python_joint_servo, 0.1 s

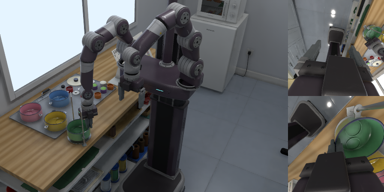R joints 14 29 64 81 22 6 -96, 359 -254 61, 3 3 -100, 87 -50 1, 7. L joints -21 13 11 102 0 55 21, 410 57 387, 0 0 -100, 0 -100 0, 94. Torso joints 881. Base. Camera 1352 652 1174, -72 -41 -56, -51 86 4
right.servo_j([0.239, 0.504, 1.118, 1.406, 0.379, 0.097, -1.669])
right.gripper.move(0.007)
left.servo_j([-0.359, 0.225, 0.191, 1.774, -0.001, 0.951, 0.360])
left.gripper.move(0.094)
torso.move(0.881)
base.move(0.000, 0.000, 0.000)

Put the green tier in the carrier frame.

right.servo_j([0.240, 0.522, 1.167, 1.339, 0.406, 0.088, -1.694])
right.gripper.move(0.000)
